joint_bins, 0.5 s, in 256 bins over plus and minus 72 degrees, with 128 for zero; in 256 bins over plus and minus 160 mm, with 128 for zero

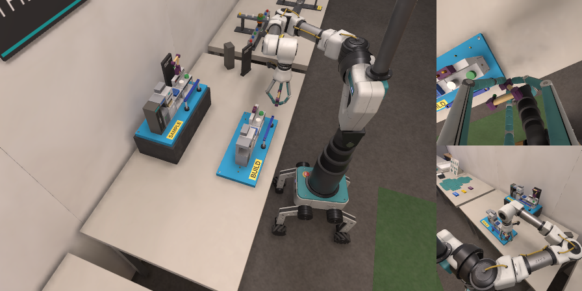R joints 92 45 -74 130 -84 102 64, 340 -108 118, 0 1 -100, -94 -35 0, 14, tips 0 -14 198, 10 6 198, -12 7 198. Torso joints 279. Base. Camera 454 907 1084, 11 -59 -80, -99 -14 -3

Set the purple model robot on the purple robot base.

141 111 119 95 129 123 121 1 128 130 127 126 126 128 131 127 127 128 128 128 128
